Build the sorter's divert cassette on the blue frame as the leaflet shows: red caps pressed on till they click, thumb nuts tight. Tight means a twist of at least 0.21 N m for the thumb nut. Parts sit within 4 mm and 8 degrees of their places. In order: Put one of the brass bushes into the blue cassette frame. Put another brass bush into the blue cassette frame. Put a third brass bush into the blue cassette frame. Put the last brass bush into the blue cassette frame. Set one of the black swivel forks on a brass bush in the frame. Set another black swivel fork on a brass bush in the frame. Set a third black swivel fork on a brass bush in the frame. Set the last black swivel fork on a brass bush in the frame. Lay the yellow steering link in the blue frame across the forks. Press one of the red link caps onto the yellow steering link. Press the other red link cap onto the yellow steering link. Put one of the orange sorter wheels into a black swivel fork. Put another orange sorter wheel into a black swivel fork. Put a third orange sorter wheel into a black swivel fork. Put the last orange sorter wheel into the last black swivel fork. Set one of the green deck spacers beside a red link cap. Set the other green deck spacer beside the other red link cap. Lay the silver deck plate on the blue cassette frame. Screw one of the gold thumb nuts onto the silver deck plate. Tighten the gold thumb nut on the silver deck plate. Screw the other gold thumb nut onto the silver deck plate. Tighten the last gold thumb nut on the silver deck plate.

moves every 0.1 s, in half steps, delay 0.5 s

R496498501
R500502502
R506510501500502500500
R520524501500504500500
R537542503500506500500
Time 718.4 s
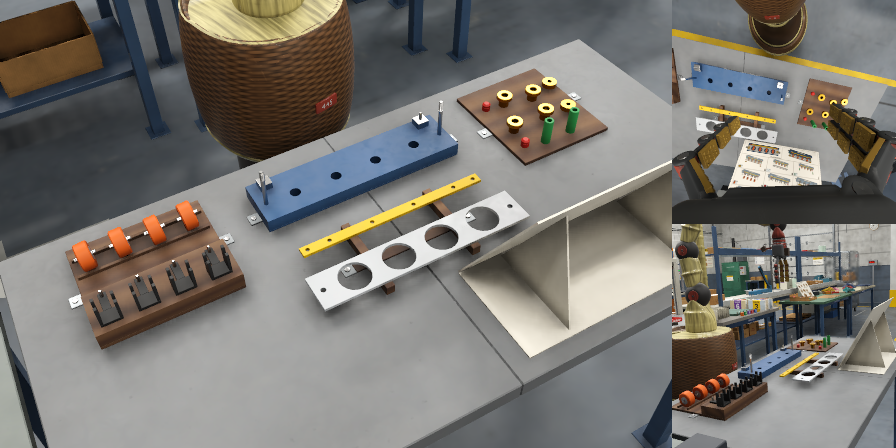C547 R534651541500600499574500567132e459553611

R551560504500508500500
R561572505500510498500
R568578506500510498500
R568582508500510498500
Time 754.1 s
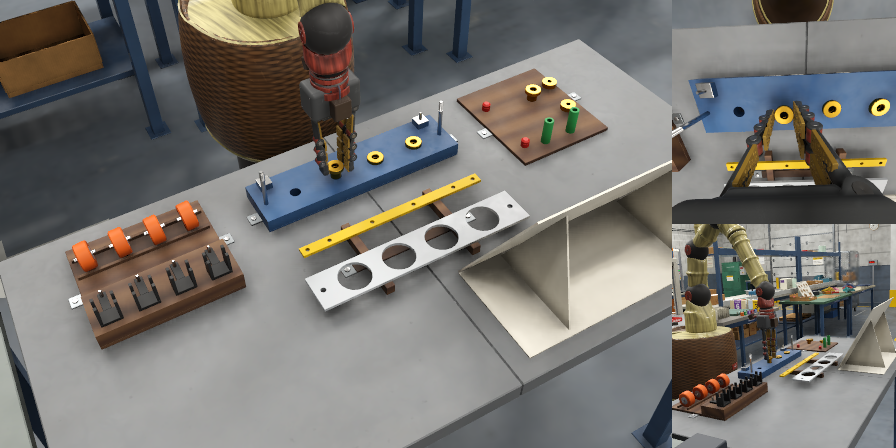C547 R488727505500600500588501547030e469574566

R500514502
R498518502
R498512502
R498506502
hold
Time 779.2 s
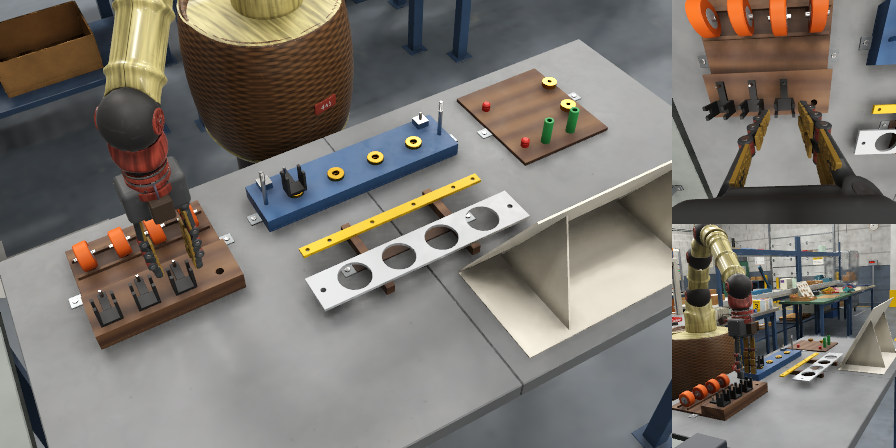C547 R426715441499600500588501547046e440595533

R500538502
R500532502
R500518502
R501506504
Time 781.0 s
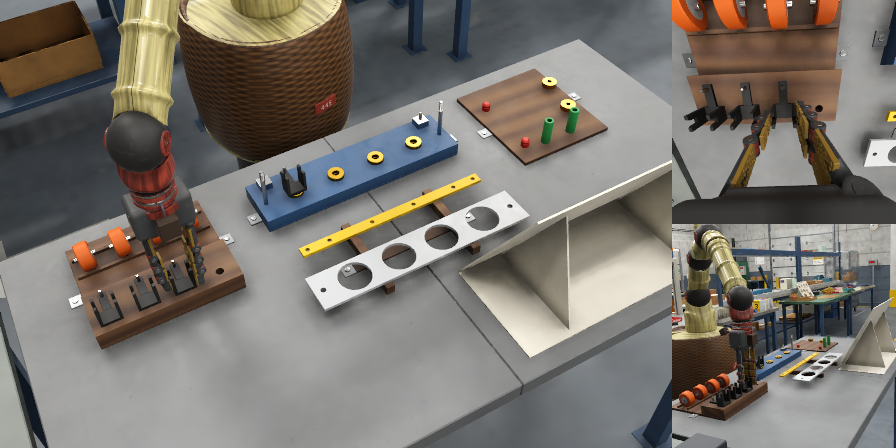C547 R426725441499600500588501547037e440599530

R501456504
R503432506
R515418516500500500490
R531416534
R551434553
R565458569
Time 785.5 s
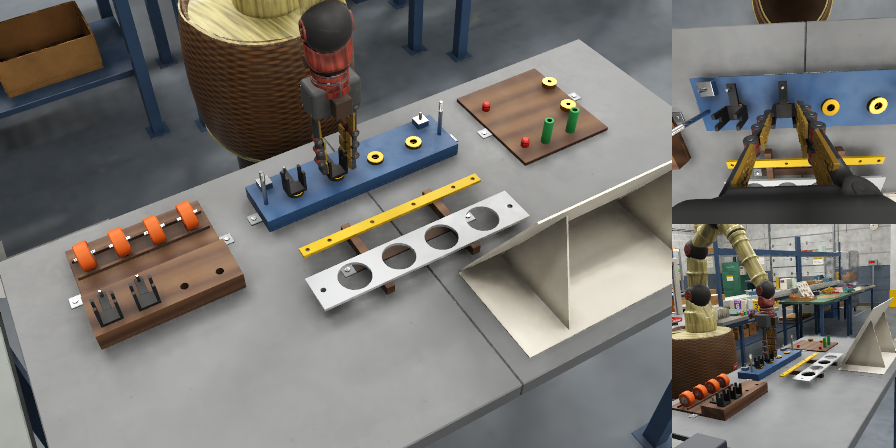C547 R489725505500600500588500547039e469573567

R498446502
R495424497
R479418483
R460426466
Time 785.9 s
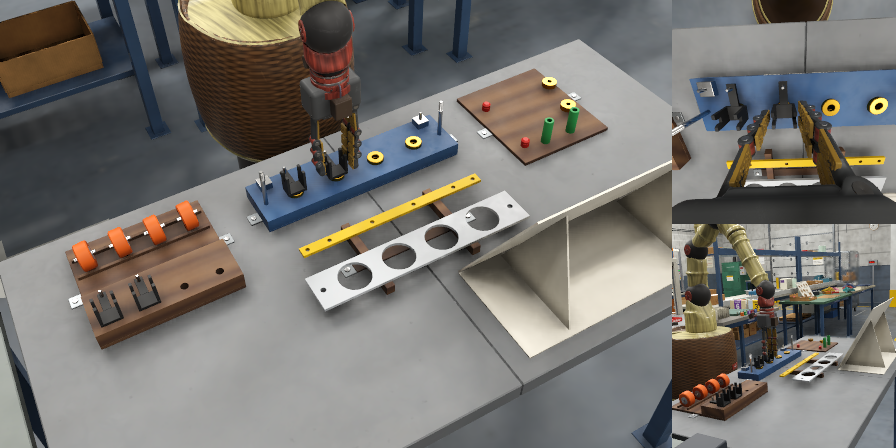C547 R489725505500600500588500547046e468573567

R439454446
R425482432
R416502424
R413506420
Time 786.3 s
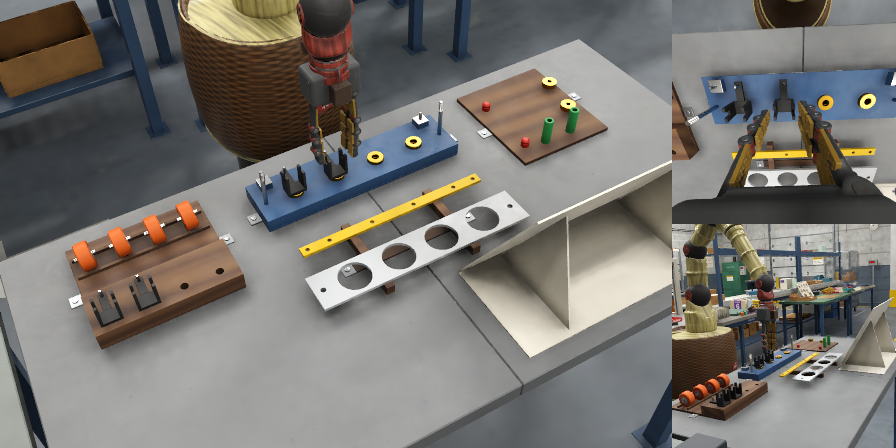C547 R488713504500600499588501547046e465568575

R411506420
R411504420
R411504420
R411506420
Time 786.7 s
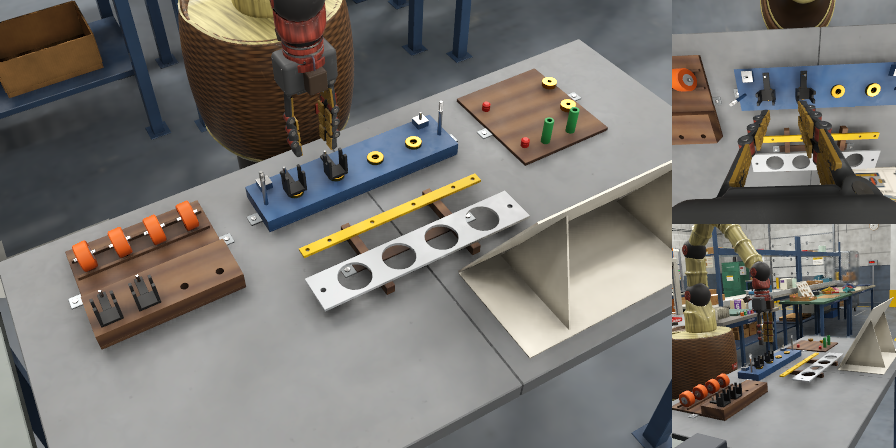C547 R478706495500600500588500547046e462567572

R411506420
R411506420
R411506420
R411506420
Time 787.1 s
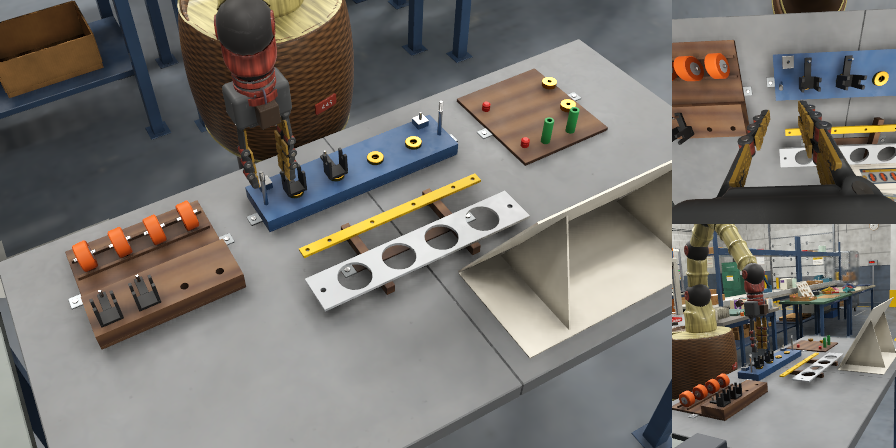C547 R458707476500600500588499547046e454574557

R413506422
R418504423
R425504432
R437504443
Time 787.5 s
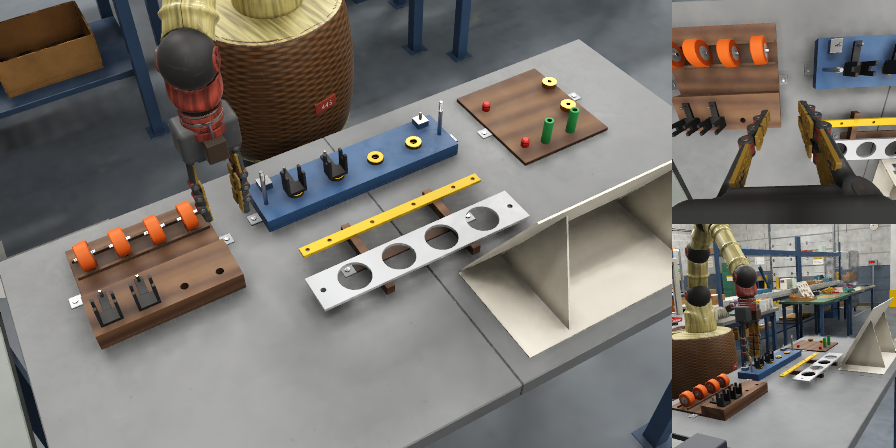C547 R440709459500600501588500547046e446583545

R453510459
R467514471
R482518487
R493514497
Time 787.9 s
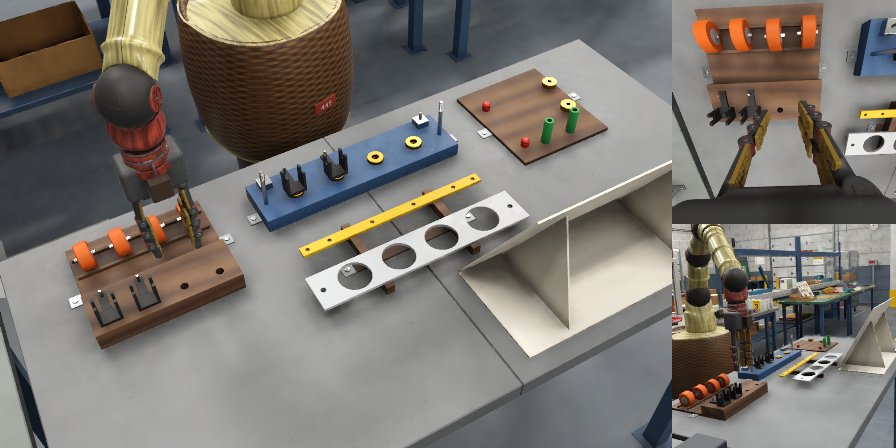C547 R422710443500600501588500547046e437594534

R501508504498502500500
hold
R500496502
hold
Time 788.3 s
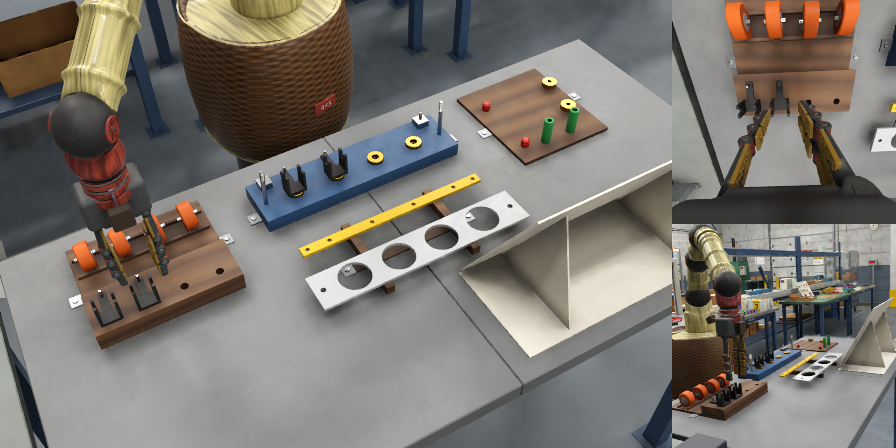C547 R413714434500600500588500547046e433601529

hold
R501506504
R501516504
R501532504
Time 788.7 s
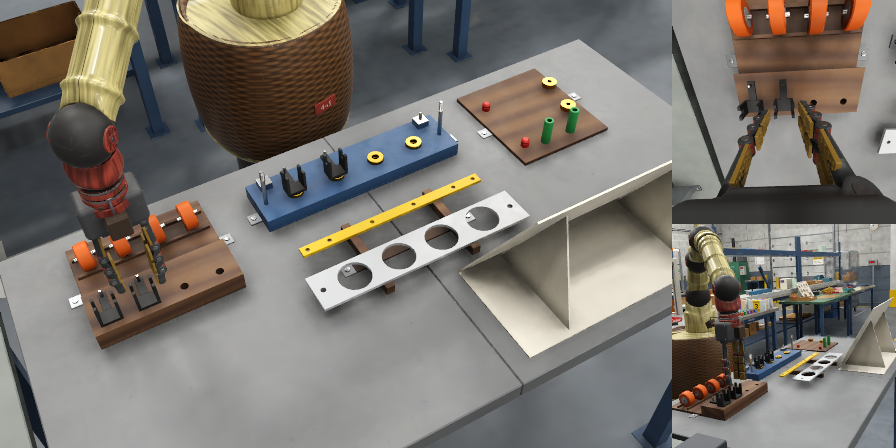C547 R413715434500600500589501546046e433602528

R500538502500498500500
R501534504
R501520504
R501504504
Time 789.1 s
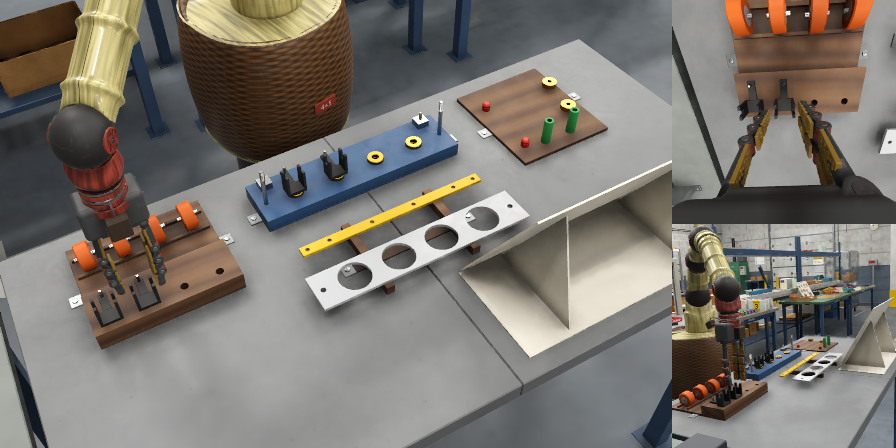C547 R413717434500600500589500546046e433603528

hold
hold
hold
hold
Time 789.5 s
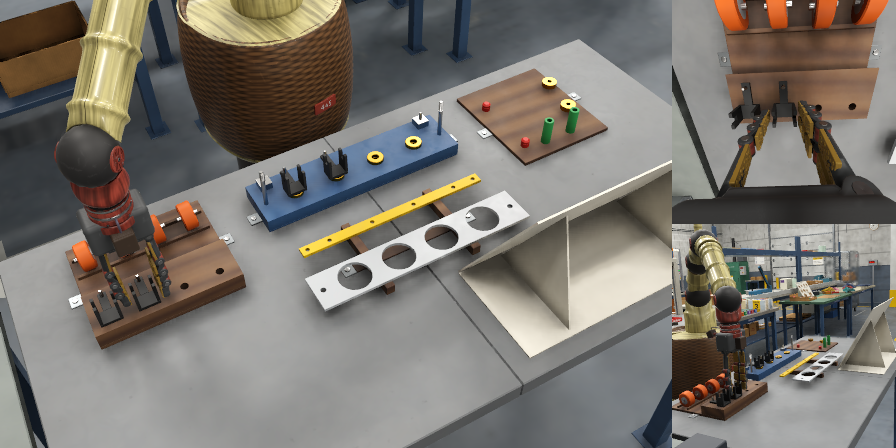C547 R413725434500600500588500547046e433606526

R500496502498500500482
hold
hold
hold
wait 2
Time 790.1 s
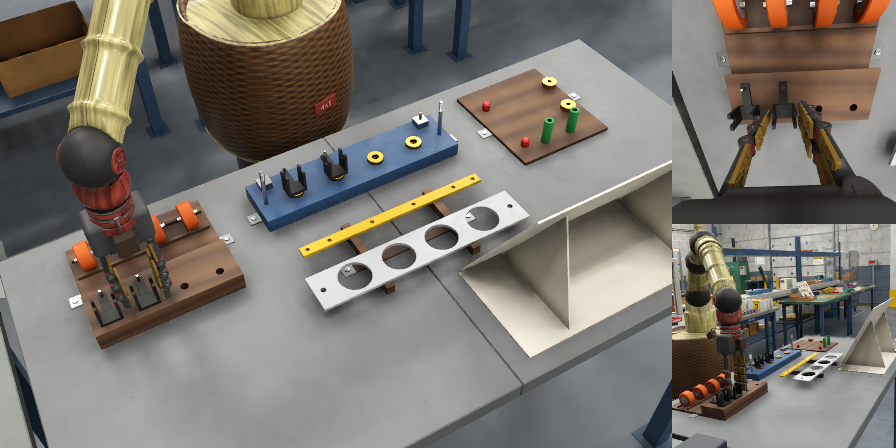C547 R413725434500600500588500547046e433606526

hold
hold
R499490504
R499480504
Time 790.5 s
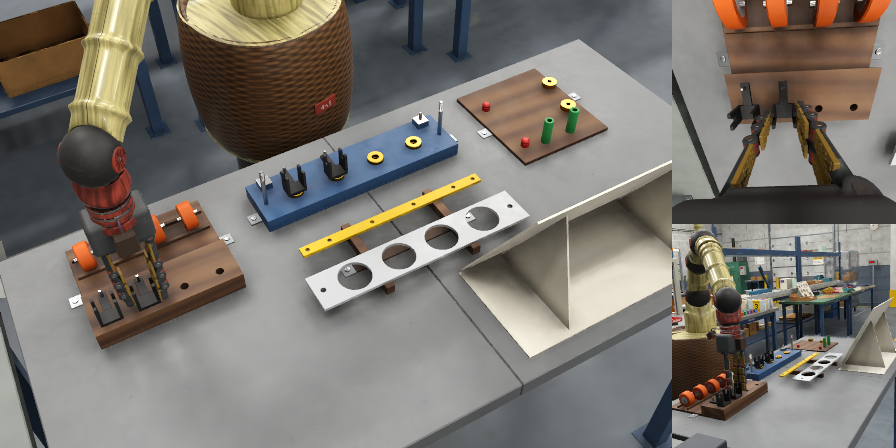C547 R413725434500600499588501547037e433606526

R501458504
R505434505
R516418514
R533414531
R554432550
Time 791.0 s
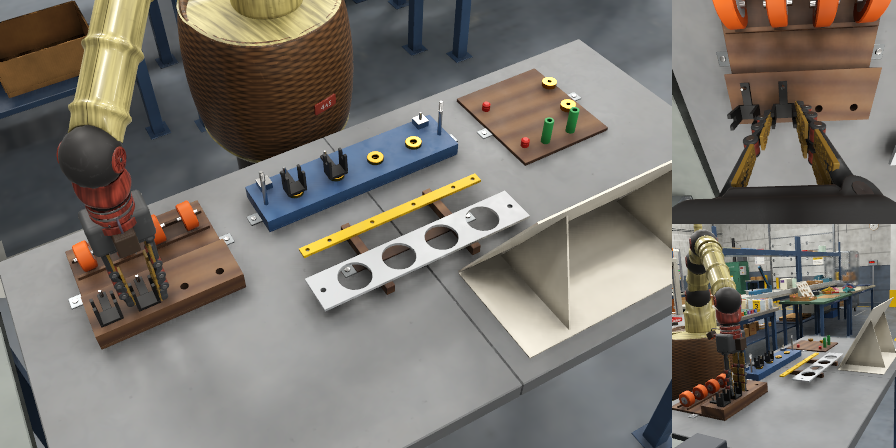C547 R413724434500600499588501547036e433606526

R572458564
R582480573
R589488578
R589490580502500500500
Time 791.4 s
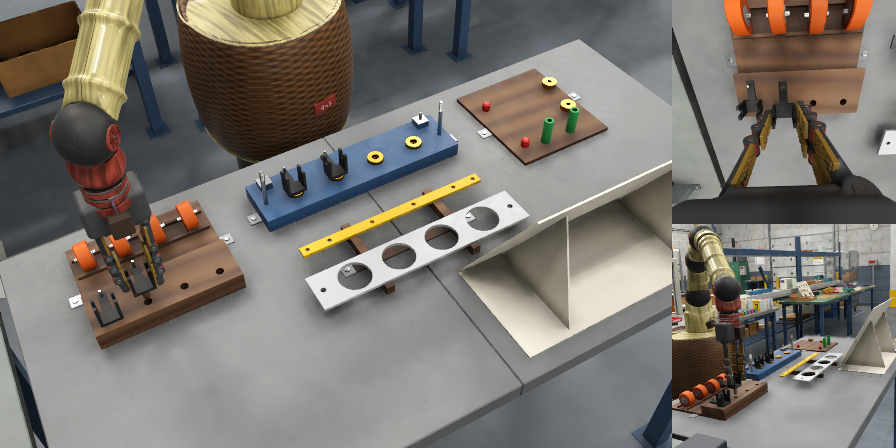C547 R414712436499600499588501547036e435596532

R589490580
R589488580
R589488580
R589490580
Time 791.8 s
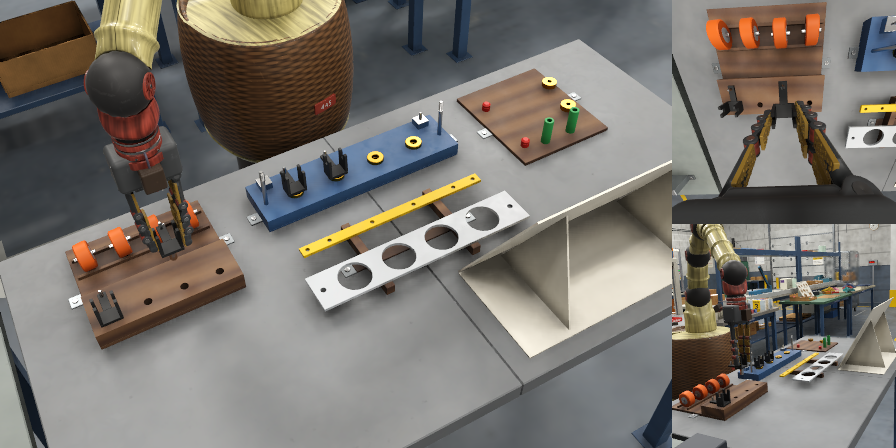C547 R427705446499600498588502547036e441587540

R589492580
R589492580
R589494580
R591496579
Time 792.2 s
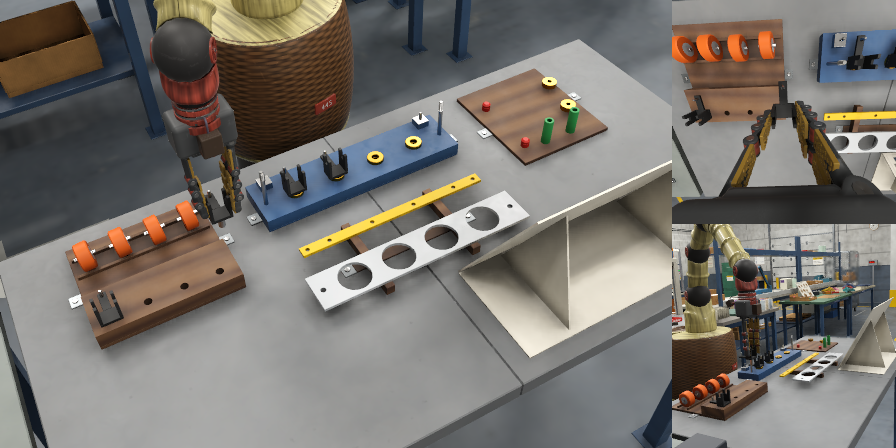C547 R447703464499600498588502547036e452575555

R591498579
R589498580
R589498580
R589504578
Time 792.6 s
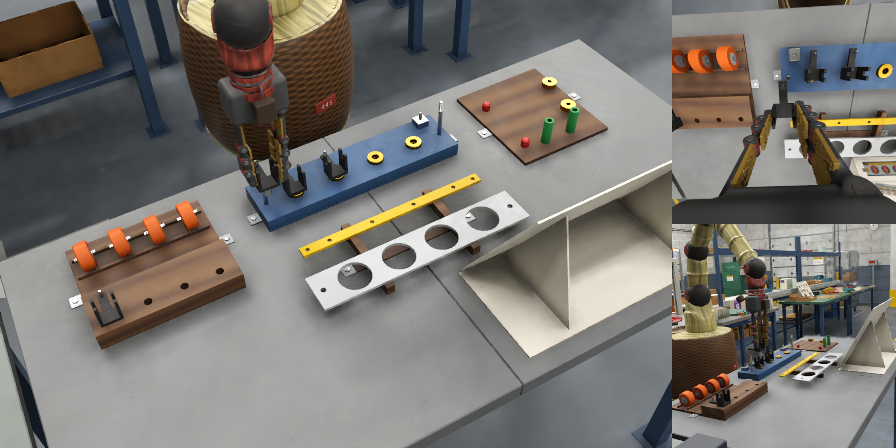C547 R466702480499600499588502547036e459570566

R586516576
R579530569
R568542559
R549546543
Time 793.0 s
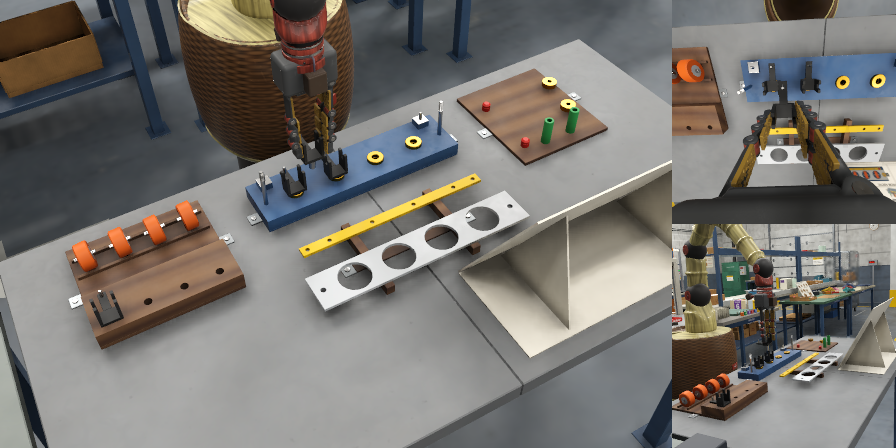C547 R484702495499600499588502547036e464566576

R533546529
R517538518
R507526507
R500514502
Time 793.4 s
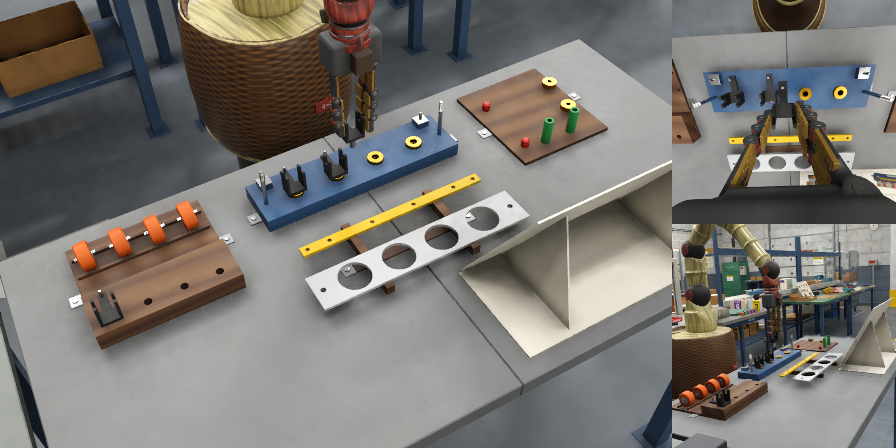C547 R499706508499600499588502547036e469566580

hold
hold
hold
hold
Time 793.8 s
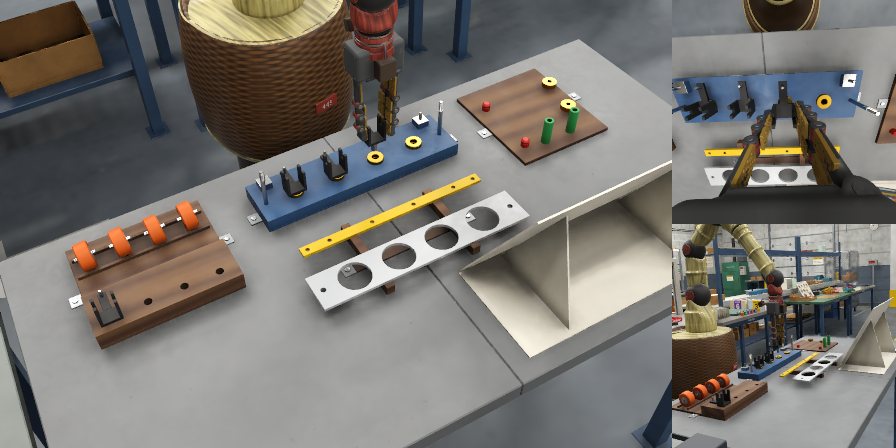C547 R507716515499600499588501547036e474569577

hold
R498498500
R496498501
hold
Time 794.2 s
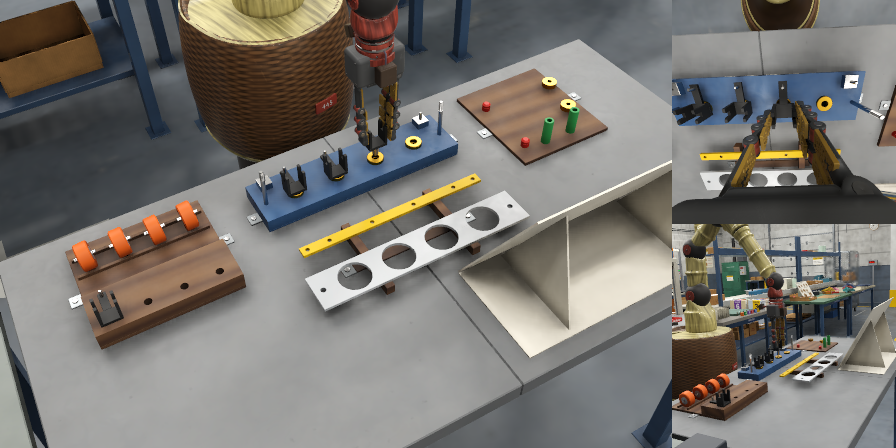C547 R507717515500600499588501547036e474569577

R498496500
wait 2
R500504500
R500514500
R500526500e514512474
R498530502
R498524502
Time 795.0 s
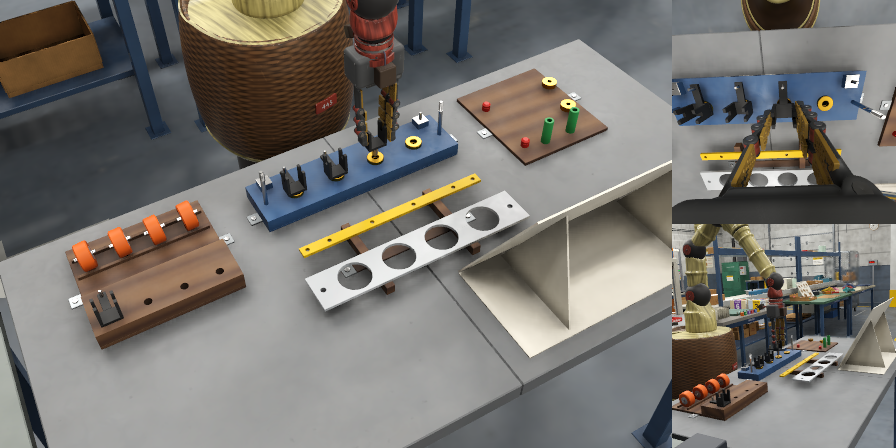C547 R507717515500600499588501547036e474570577

R498516502
hold
hold
R498498502
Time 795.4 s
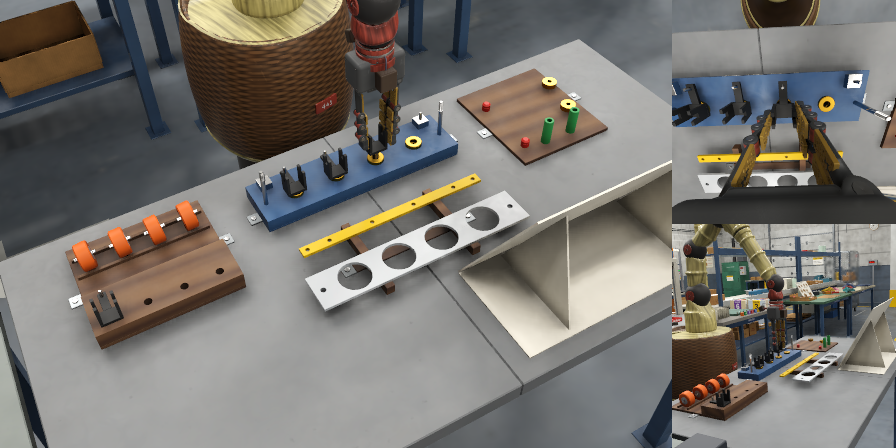C547 R508721514499600499588501547036e476571573

hold
hold
R498498502500500500510
hold
